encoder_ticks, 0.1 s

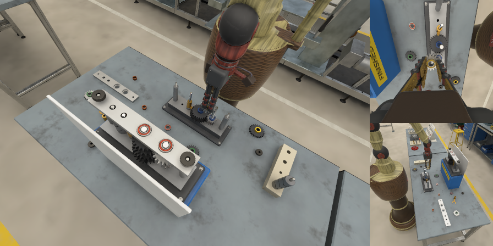R joints -7 3 40 108 0 29 98, 462 57 208, 0 0 -100, -100 0 0, 25. Torso joints 416. Base. Camera 839 164 675, -46 -24 -86, -58 81 8
1964,2078,2503,3278,2046,2379,3159,25,416,0,0,2048

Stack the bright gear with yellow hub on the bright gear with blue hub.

1959,2072,2505,3285,2046,2376,3163,0,416,0,0,2048
